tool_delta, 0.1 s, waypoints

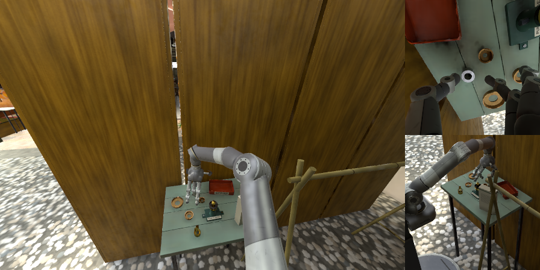R -41 711 677, -1 100 -4, -19 -4 -98, 55, tips 0 -40 176, 30 107 170, 0 38 179, -30 106 171. Base. Camera 775, 0 42 91, 100 0 0

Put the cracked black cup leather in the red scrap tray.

R540536474500499524513t500493500i500516487m500506500r500516488 B500500500
